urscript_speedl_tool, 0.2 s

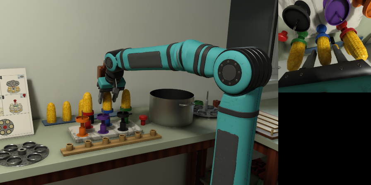R -132 368 1305, -23 87 45, -89 0 -46, 56. Camera 505, 1 24 97, 100 -3 0

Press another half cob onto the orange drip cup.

speedl(in_tool([0.000, 0.000, 0.000, 0.00, 0.00, 0.00]), a=5)
rq_move(125)
